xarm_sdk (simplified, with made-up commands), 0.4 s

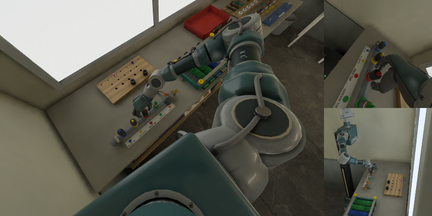R 374 -107 107, 1 0 -100, -2 100 0, 44, tips 15 17 124, 24 76 125, 6 77 125, -10 40 66, -22 39 59. Base. Head -34 66. Camera 103 -38 754, 33 -23 -91, -57 -82 0
arm.set_servo_cartesian([374.0, -107.3, 106.7, 179.8, 0.8, -179.1])
arm.set_gripper_position(392)
arm.move_thumb(15.2, 17.3, 124.0)
arm.move_index(24.1, 76.3, 125.5)
arm.move_middle(6.2, 76.9, 125.1)
arm.move_ring(-10.2, 40.1, 65.7)
arm.move_little(-21.7, 38.9, 59.5)
base.move(0.0, 0.0, 0.0)
head.move(-34.5, 65.9)

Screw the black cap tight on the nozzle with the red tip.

arm.set_servo_cartesian([373.3, -105.8, 106.9, 179.7, 0.8, -136.4])
arm.set_gripper_position(394)
arm.move_thumb(15.4, 17.4, 124.0)
arm.move_index(24.1, 76.4, 125.4)
arm.move_middle(6.3, 77.2, 125.1)
arm.move_ring(-10.3, 40.9, 66.2)
arm.move_little(-21.5, 38.9, 59.5)
base.move(0.0, -0.1, 0.0)
